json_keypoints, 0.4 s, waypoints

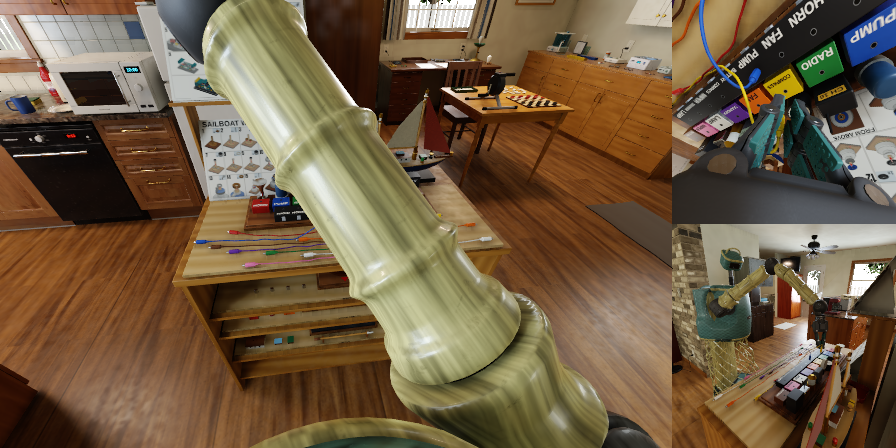R 872 -383 154, 11 -33 -94, 95 31 1, 11. Base. Head -29 39. Camera 124 -42 619, 67 -38 -64, -49 -87 0
{"arm": {"points": [858.6, -343.0, 266.0, 857.4, -387.5, 153.5, 886.8, -377.9, 153.6]}, "base": [0.0, 0.0, 0.000], "head": [-0.514, 0.689]}

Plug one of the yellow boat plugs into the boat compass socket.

{"arm": {"points": [853.9, -342.9, 223.1, 861.6, -383.6, 110.0, 881.0, -377.3, 110.9]}}
